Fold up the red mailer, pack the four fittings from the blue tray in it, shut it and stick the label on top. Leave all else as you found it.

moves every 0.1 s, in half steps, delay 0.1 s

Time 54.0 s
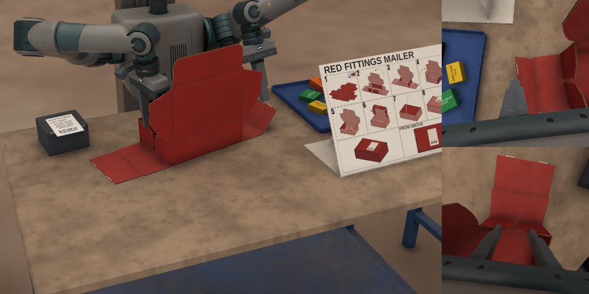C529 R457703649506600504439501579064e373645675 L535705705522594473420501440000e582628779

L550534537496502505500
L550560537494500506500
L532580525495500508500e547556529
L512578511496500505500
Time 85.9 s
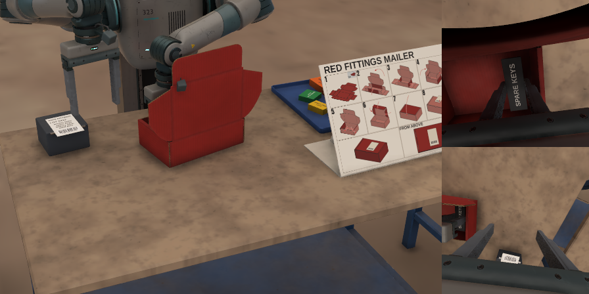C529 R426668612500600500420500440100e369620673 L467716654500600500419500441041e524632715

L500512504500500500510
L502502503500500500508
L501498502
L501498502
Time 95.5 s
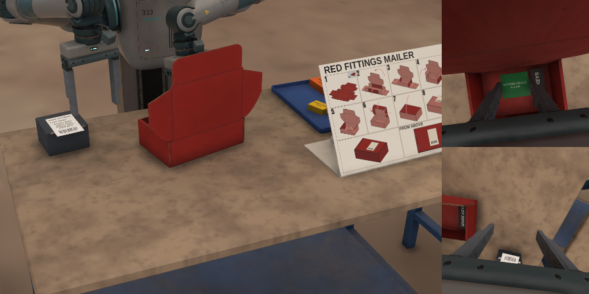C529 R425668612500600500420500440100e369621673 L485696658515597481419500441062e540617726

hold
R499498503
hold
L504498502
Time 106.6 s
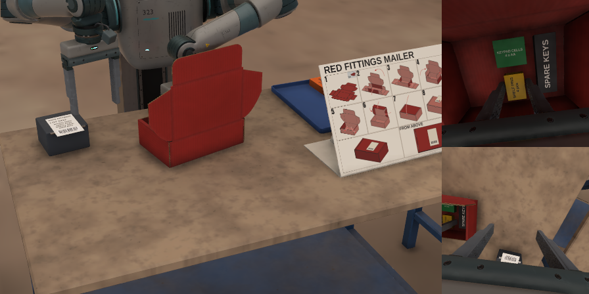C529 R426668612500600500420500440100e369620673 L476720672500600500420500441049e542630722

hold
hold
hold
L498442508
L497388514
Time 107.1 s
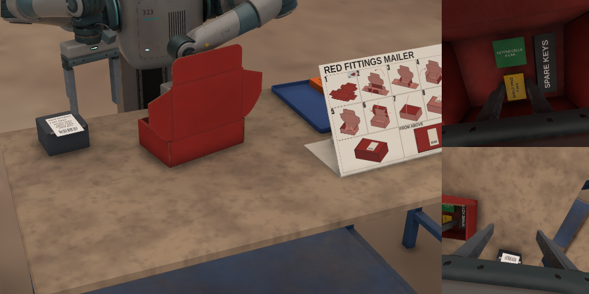C529 R426668612500600500420500440100e369621673 L476720672500600500420500441049e542630721

L501344523e504418533
L515350538e517420541
L555396560500502500500e556440554
L597448581502504499500e598468568
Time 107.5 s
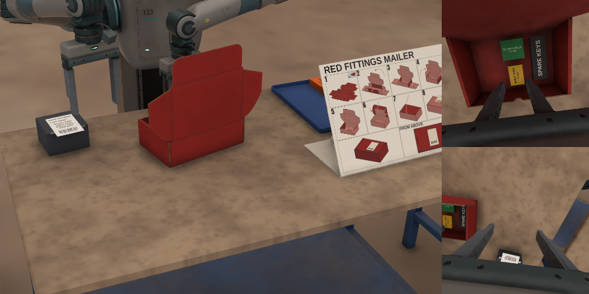C529 R426668612500600500420500440100e369620673 L476699675500600499419500441049e543618726

L627488595503506501500e627490580
L638504602503506501500e634502590
L639508603500506500500e632510599
L636508605502506499503e625516607
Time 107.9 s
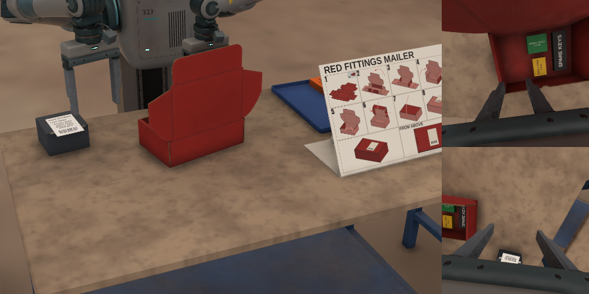C529 R426668612500600500420500440100e370620673 L494693689500600499418499443049e562613740

L635508604502508499500e622522617
L637508603e613530622
L639508603502506499500e607534631
L638510604502506499500e599538641
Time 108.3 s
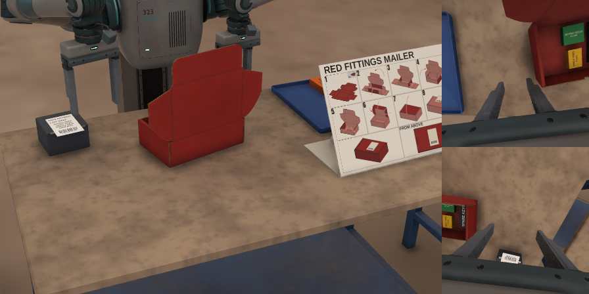C529 R426668612500600500420500440100e369621673 L517694706500600499416499446052e583616760

L638510604502508499500e589544647
L638508604e579552654
L638508604502506499500e568556658
L638508604502506499503
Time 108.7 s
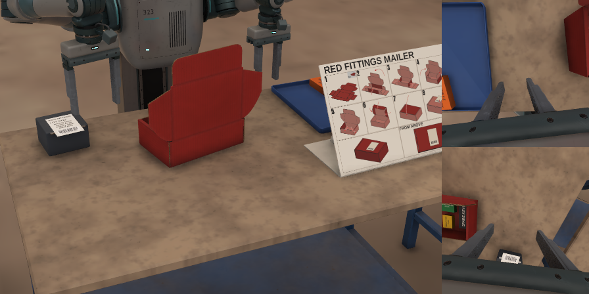C529 R426668612500600500420500440100e369621673 L540696723500600499414499450052e599623785

L637508603502506499500
L637508603502506499500
L637508603502506499500
L636512601502506499500
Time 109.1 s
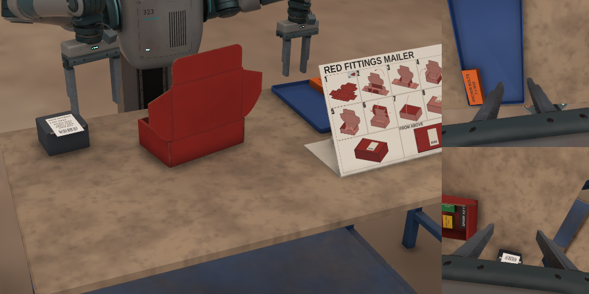C529 R426668612500600500420500440100e370621673 L563697741499600499412499453055e608634814

L626528593502506496500
L609544582
L572542556502504496500
hold
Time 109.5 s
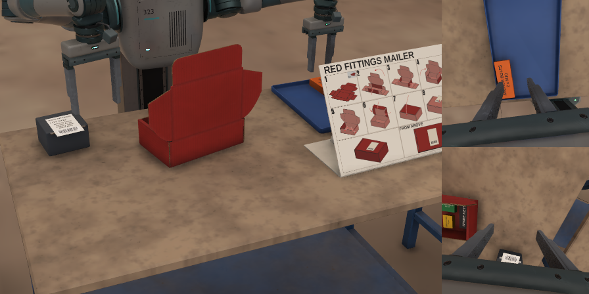C529 R426668612500600500420500440100e370621673 L584701756499600499410499456055e608648837

hold
hold
L498498501
hold
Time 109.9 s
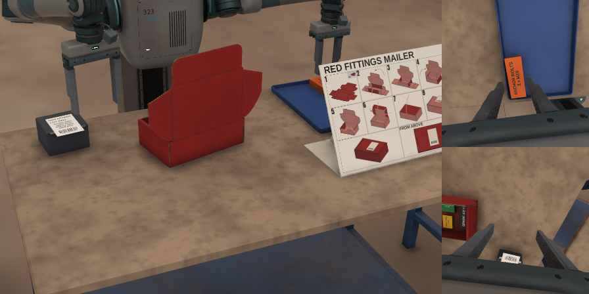C529 R426668612500600500420500440100e370621673 L589704760500600500410500457055e607652842

hold
L498498501
L497498499
hold
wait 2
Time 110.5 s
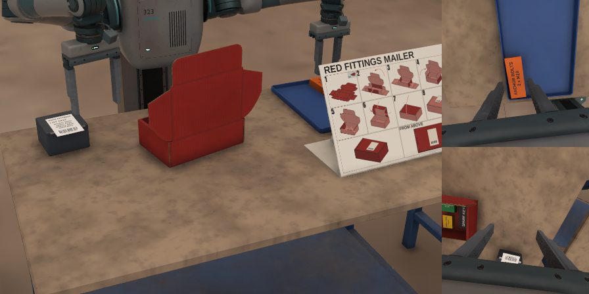C529 R426668612500600500420500440100e370621673 L589704760500600500410500457055e608651842

L496520500498500501506
L494542499499500503507
L494552499
L496548500
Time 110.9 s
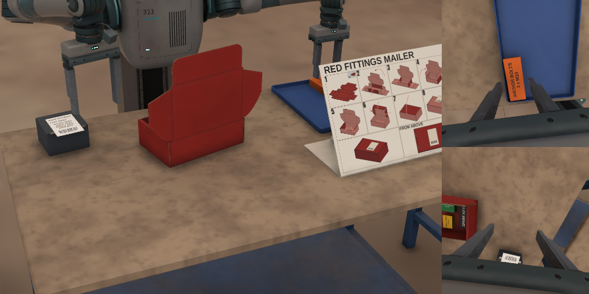C529 R426668612500600500420500440100e370621673 L589708760499600500410499457062e608652842

L496538500
L496530500
L489516498
L481506493e502488485
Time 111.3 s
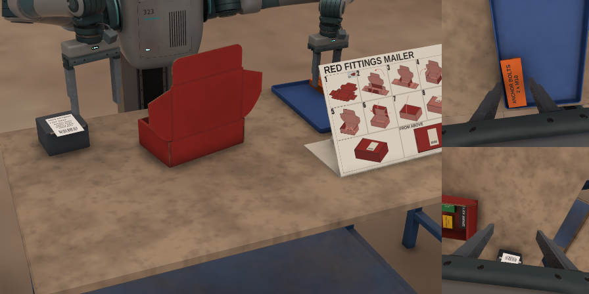C529 R426668612500600500420500440100e370621673 L588715759499600500410499457062e608654842

L475500490
L471498488
L469498489
L471498488
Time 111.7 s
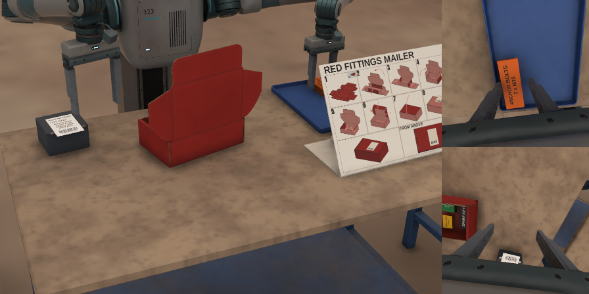C529 R426668612500600500420500440100e370621673 L584716758499600500410499456062e608652840

L477498491
hold
hold
hold
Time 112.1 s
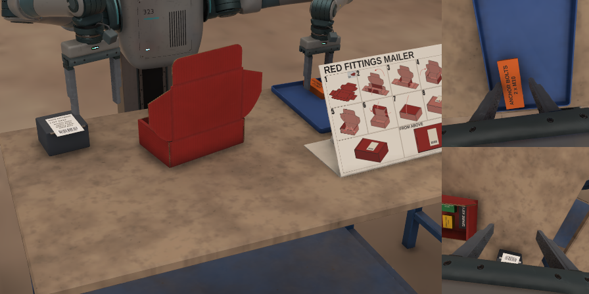C529 R426668612500600500420500440100e370621673 L581716756499600500410499457062e609651837

hold
L506502506499500498500
L513508509501500497500
L513516509
L506520506
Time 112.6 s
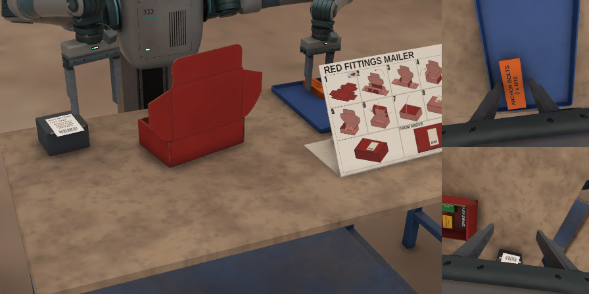C529 R426668612500600500420500440100e370621673 L582717757500600500410500457062e608651838

L501516502
L498508501500500500494
hold
L498498501500500500494
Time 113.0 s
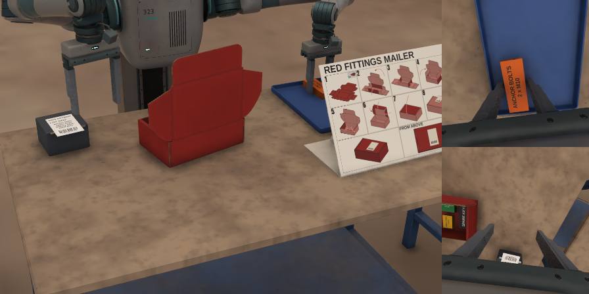C529 R426668612500600500420500440100e370621673 L583720757500600500410500457056e608652838

hold
L498498501499500498494
hold
L498498501500500500495
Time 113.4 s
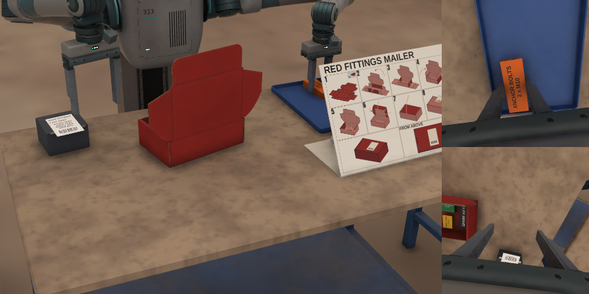C529 R426668612500600500420500440100e370621673 L583720757500600500410500457045e608652838

hold
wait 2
L498496501
L498484501
L496466500
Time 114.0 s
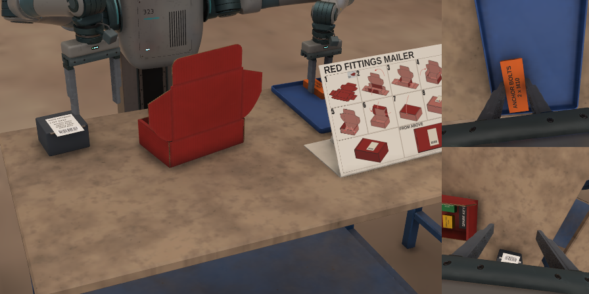C529 R426668612500600500420500440100e370621673 L583720757500600500410500457045e608652838

L486426492
L466398484499498498500e502452466
L431404463499496498500e504436431
L397432442500494500500e501422393
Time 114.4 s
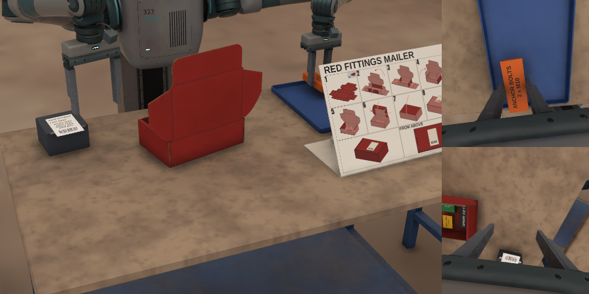C529 R426668612500600500420500440100e370621673 L581710756500600500410500456045e608649836

L374462426501494502500e494420361
L366476417501494502500
L366480412498494501500
L366482410498494501500
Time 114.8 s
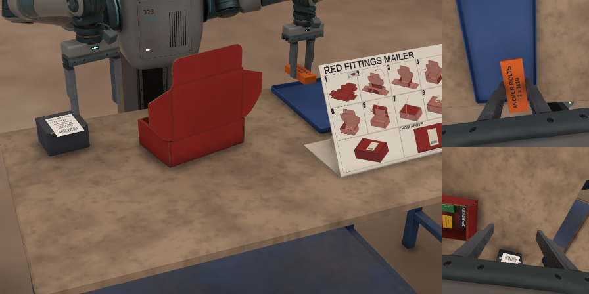C529 R426668612500600500420500440100e370621673 L563701744501600501412501453045e608636816

L370482407498492501500e450434335
L372482404499492503500e437438338
L376482399499492503500e427446345
L378482395498494501500e419456350
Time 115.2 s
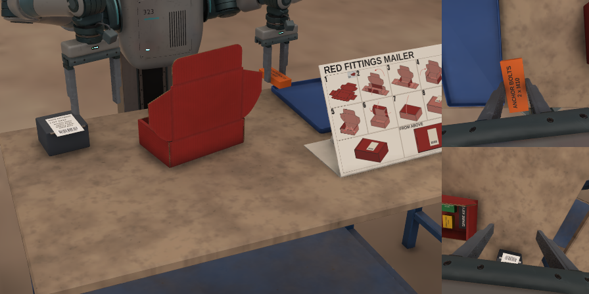C529 R426668612500600500420500440100e370620673 L541698729501600501414501449045e600624788

L382480390498494501500e411464357
L386480388498494501500e407472365
L389480386498492501500e403480374
L393482384498492501500e398488380
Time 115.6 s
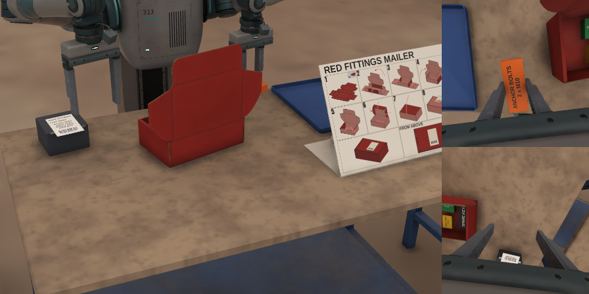C529 R426668612500600500420500440100e370621673 L522695710501600501416501446045e586616764

L396482379497492502500e393494388
L403486377497494502500e391502396
L416504380497494502500e399516405
L436524392497494499500
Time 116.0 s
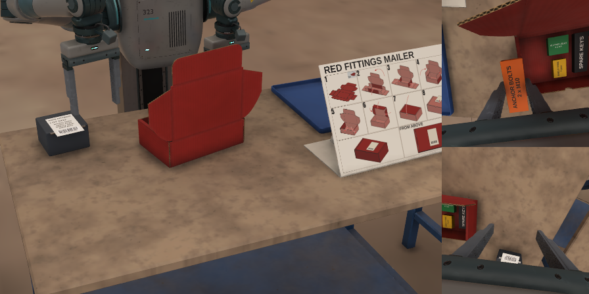C529 R426668612500600500420500440100e369620673 L504693690501600501418501442045e568614744

L463528427
L485518462
hold
hold
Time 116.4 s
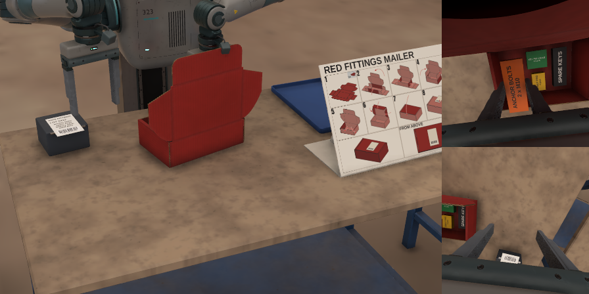C529 R425668612500600500420500440100e369620673 L495696676501600501420501440045e556617733

hold
hold
hold
hold
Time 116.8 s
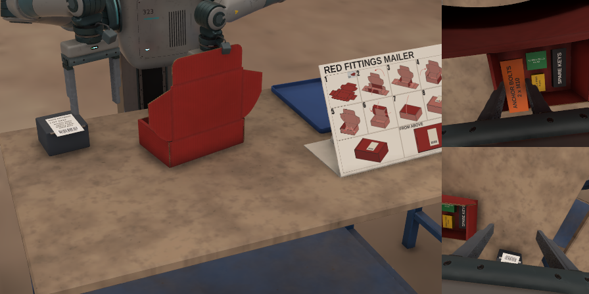C529 R426668612500600500420500440100e369620673 L495697675501600500420501440045e556618733

L503498501
hold
hold
hold
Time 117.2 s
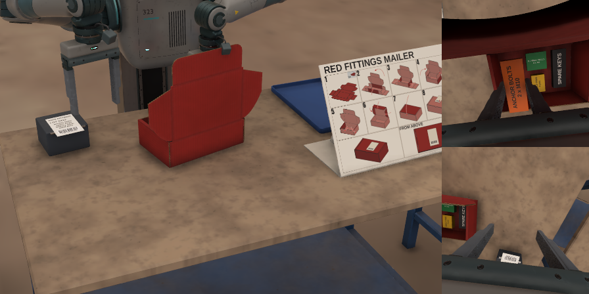C529 R426668612500600500420500440100e369620673 L495697675501600500420501440045e556618733

hold
L502536506499502503500
L503574508
L504608507
L503606505e504556481
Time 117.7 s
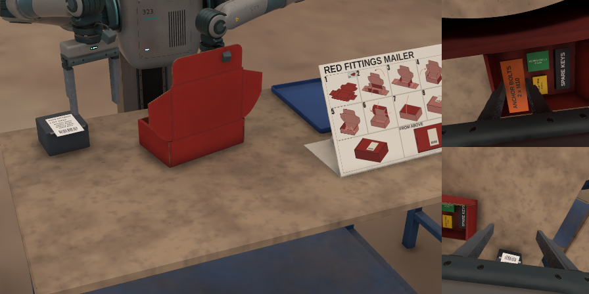C529 R425668612500600500420500440100e369620673 L495704676500600500419500441045e557621733

L502586503
L500560504
L499530503
L499512503498500501510
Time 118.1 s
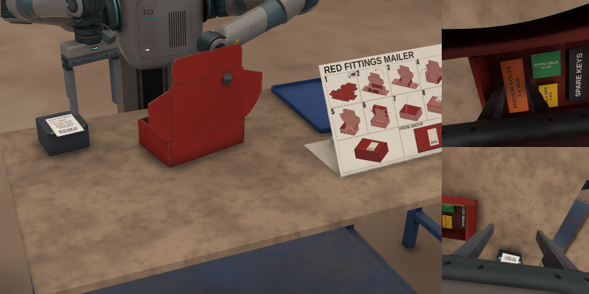C529 R426668612500600500420500440100e369620673 L496719676500600500419500441045e558629730

L499500503500500500507
L502498503500500500500
hold
L501498502
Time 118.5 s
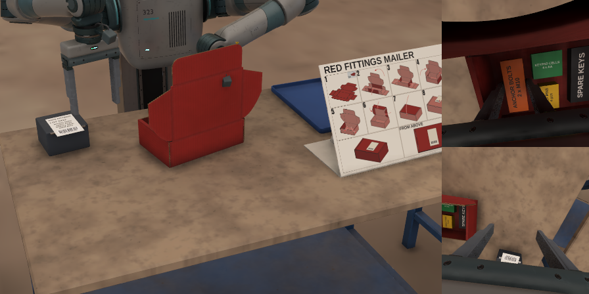C529 R426668612500600500420500440100e369620673 L496720676500600500419500441052e558630730

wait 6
L500498504
hold
hold
hold
R513488499500502500500 L498444504
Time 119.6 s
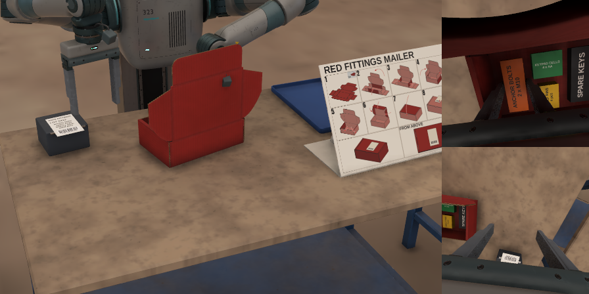C529 R426668612500600500420500440100e369621673 L496720676500600500419500441052e558630730

R526480496499504498500 L493388507
R535474492499506498500 L491342513497498499500e491418527
R535472492 L499338524e494414535
R534472490500504500500 L522350545e513418551
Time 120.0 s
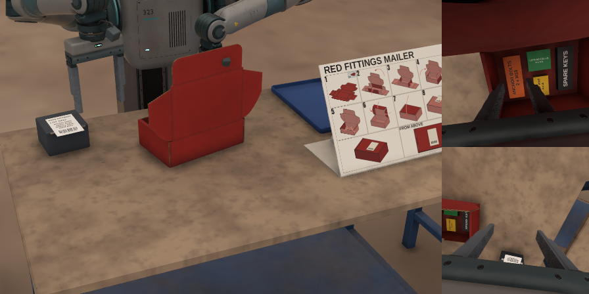C529 R429665611501600500418500442100e373619673 L495702677500600499420500441052e558623732

R534472490500504500500 L547364567500498500504e541432569
R535474492500506500500 L569376582e561442584
R537474495498506501503 L580382589503496501504e566448593
R537476498498506501500 L583384589503496501500
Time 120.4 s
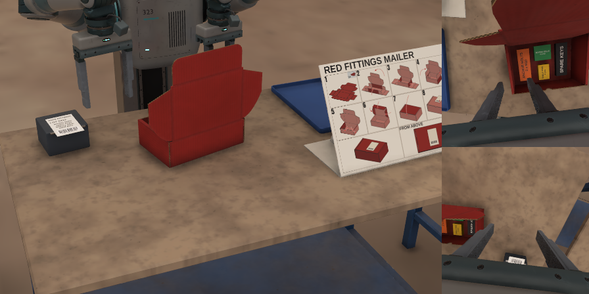C529 R435661608501600500417501445100e382617672 L502679687500600499420499440060e563609744

R538478500498506501500 L585384588502496499505
R537480502 L587384584502496499500
R538482504500506500500 L589382581502494499507
R541482505499506498500 L592382574502494499500e539472591
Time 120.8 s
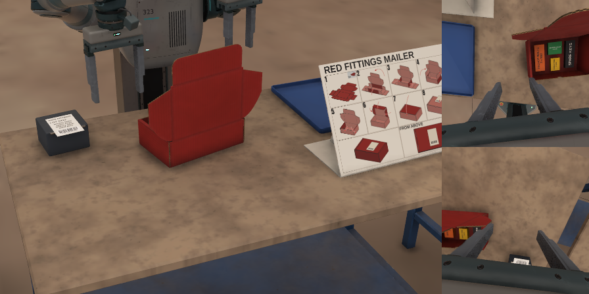C529 R441657608500600500415500447103e390616673 L516659702500600499422499438072e574601761

R541484505499506498506 L595384560502492499508e531474582
R539486509499506498500 L598396523502490499500
R537490514500506500506 L594418480502488499516
R535496518500506500500 L568466424500488500500
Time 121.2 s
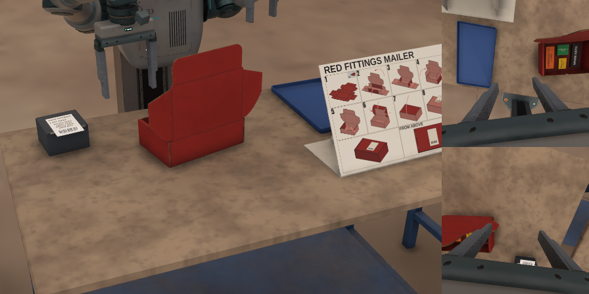C529 R448655609501600500413501450115e397614673 L532640710500600499425499434093e580597776

R535500521500506500505 L536516382501490497513
R534502523500506500500 L503558360501492497500e449526395
R534500523500506500506 L483576354501494497517e441532388
R533500526500506500500 L473584358498494497500
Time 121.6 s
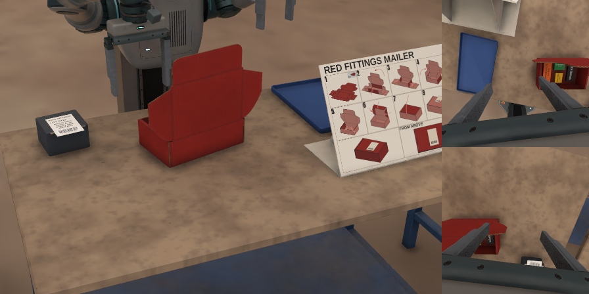C529 R455655612501600500411500454126e400614674 L539642691500600500429500430122e576599767

R533498526 L473582368496494498500
R523498521 L479560407
R512498511500502500500 L487534449497498499500
hold
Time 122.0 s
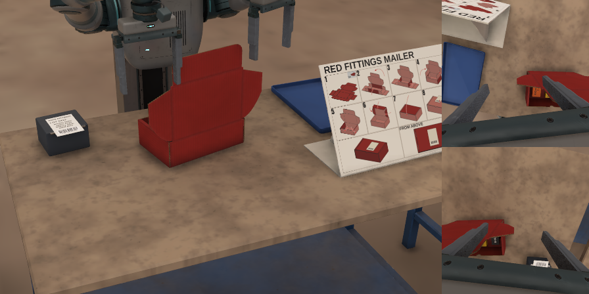C529 R460655615501600499410500456126e402613674 L535654671500600500431500428126e566605750

hold
R499498506
hold
hold
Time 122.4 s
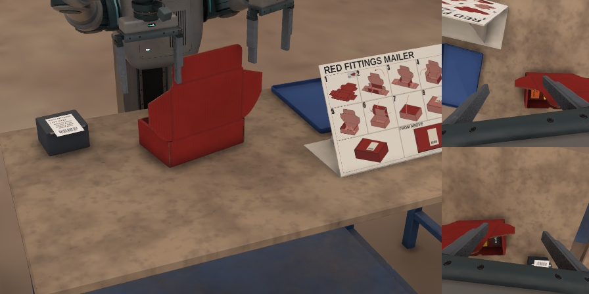C529 R460655616501600499410500456126e402613674 L534655670500600499431500428126e565605748

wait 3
R499496506
hold
hold
R500498504
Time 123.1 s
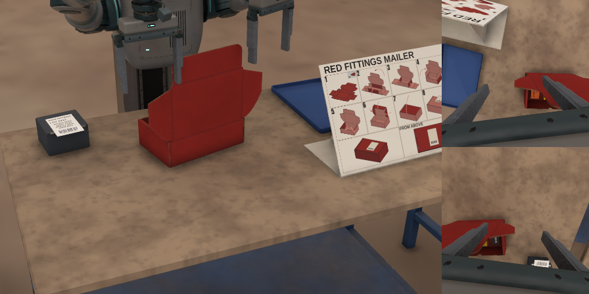C529 R460655616501600499410500456126e402613674 L534655670500600499431500428126e565605748

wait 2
R524514534 L465514494
R545534564e486504497 L434534485
R553568575500498500500e477516491 L419568481
R541590561 L432590482
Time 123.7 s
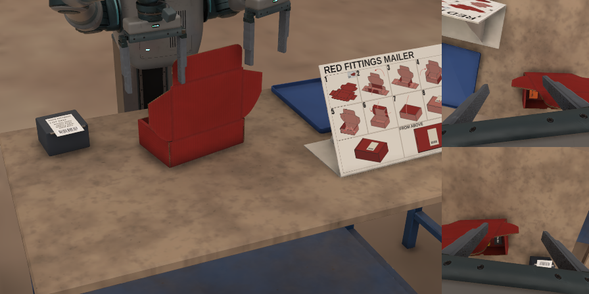C529 R464657620500600499410500456126e401613674 L530657669500600499431499428126e564606746

R532586543 L452586483e485536465
R529564531 L464562485
R520530523 L476530489
R510510520 L483510499
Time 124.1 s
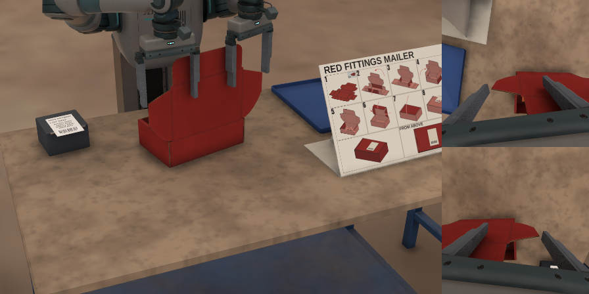C529 R470671628500600499410500456126e397617672 L520671665501600499431500428126e561611740

R502500522 L481502507
R500500526503502498493 L479500511499498503494
R499500524507512500500 L481500512502488506500
R500500522513524501488 L483500511505476511488
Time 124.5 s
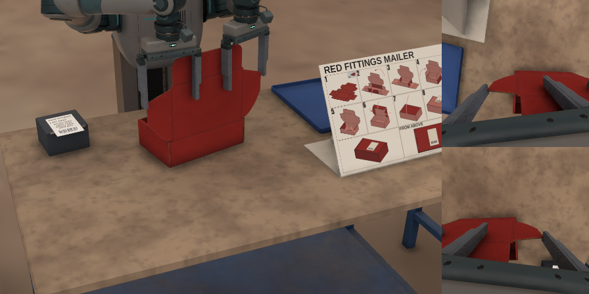C529 R470672630499600498410499456126e396618672 L518673666502600500431502428126e560611740

R499500524518536503500 L480500510506462517500
R505500535524544501491 L470500509508452523492
R508500542529552501500 L460500509508444528500e514514500
R517502549532558498489 L453500504508440531490e517514504
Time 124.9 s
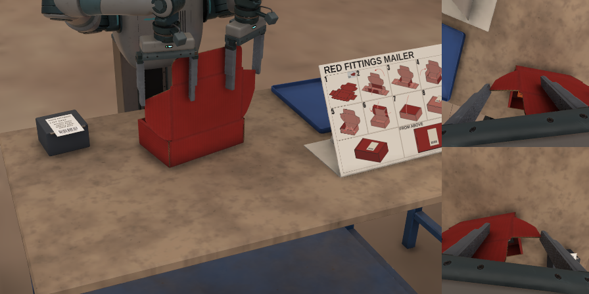C529 R467673633496600506404498474117e397618672 L517673669496600505446502416117e560612740

R527502554533560496500 L445502495504438533500
R538500556532556491481 L439500487500442533480
R546500554529550489500e505516492 L441502478499446532500
R555500548527542487490 L442500468496454531490
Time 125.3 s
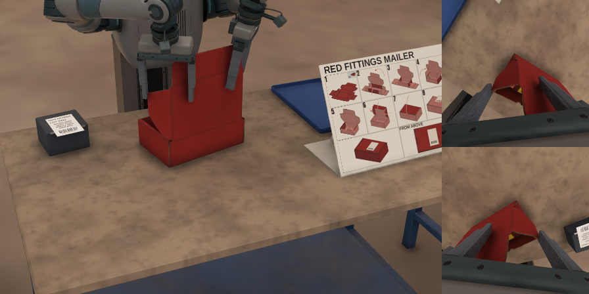C529 R468673639500598522401497512106e398619671 L511673670480598506481503402106e563613741

R552500538526540486490 L454502465493458530490
R542500521522542486490 L471500469493458526490
R527498502512554490490 L497496476495446515490e524494523
R516494488502562496460 L510492482497436502460e511468529
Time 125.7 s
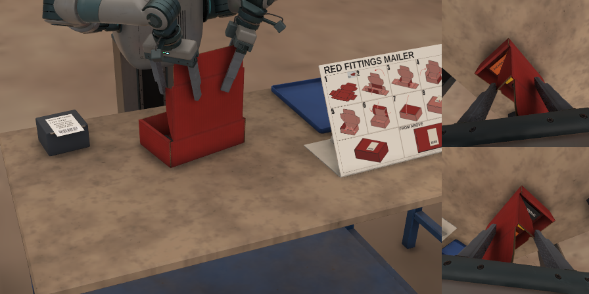C529 R476673644514593533408499540088e397621670 L503673664464593496511500401088e566615742

R508492479496568500490 L520492487500432496460e499454529
R501494476493564504490 L522494490500436493460
R501496483495550503463 L517496494501450494468
R502498489495534503500 L509498499502466496500
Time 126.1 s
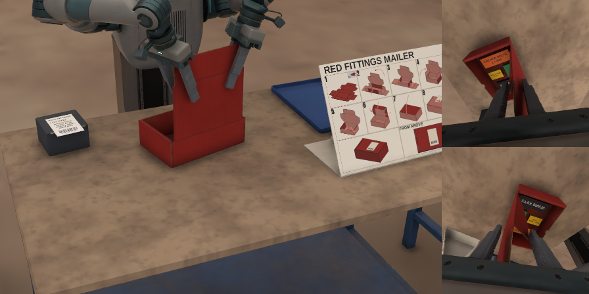C529 R479673642526593525429500571066e390619671 L505673661468593483547500412018e568609748

L507498500
hold
hold
R499498503500500500500
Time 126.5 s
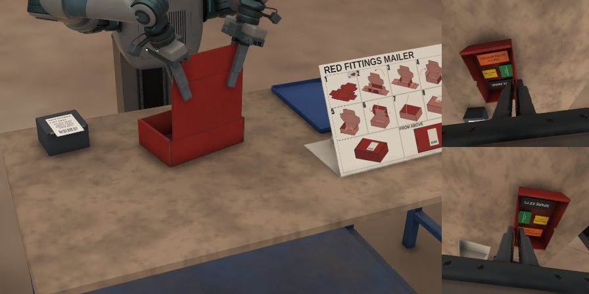C529 R479673640528594520441501581013e388618672 L506673660473594480559500420013e566606749

hold
hold
R498498501500500500497 L499498503500500500497
L501496502
R500488500 L502488499
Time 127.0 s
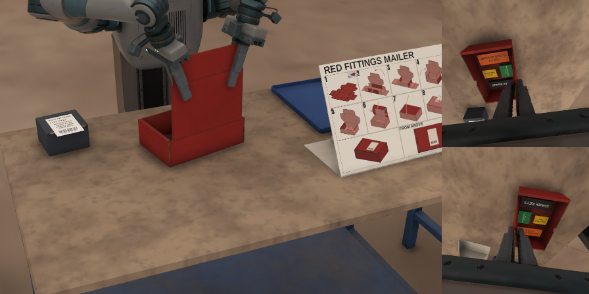C529 R479673640527594520441500580011e388618672 L507673660472594480559500419011e566606749

R501470497499500498527 L503470498499500498527
R498432497 L506432501
R498398501495500503500 L510402512497500499515
R518380517481500526500 L539408539498508501500e519478538
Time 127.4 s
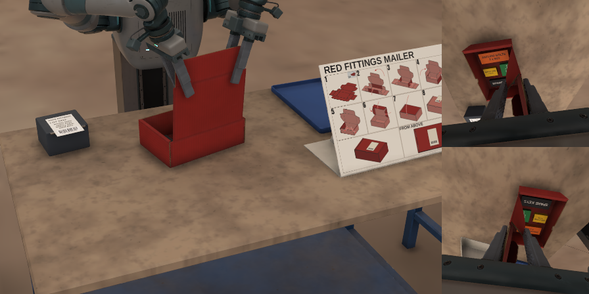C529 R479667639528594520441501580038e389616672 L507667660473594480559500419040e566604749

R543380537462500552497 L572438568498516504493e555496560
R557386544460500556500 L581474579490536499500
R551390539473500539465 L564498575480556494493
R527420521 L528516563468572487500
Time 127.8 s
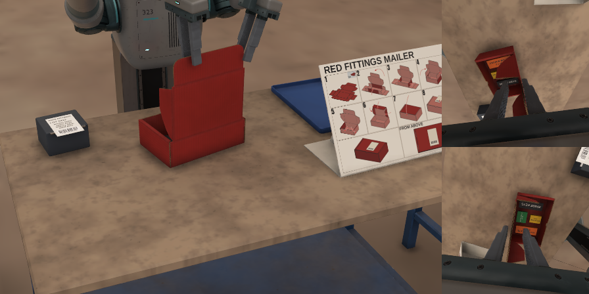C529 R485647644504600503440500580022e407601682 L518656670470593480549497413025e572602759

R504462502 L499526550461580484492
R497494495 L484532546459584484500e556546540
L483532548459586484492
R501502502498500501500 L486534549459586484500
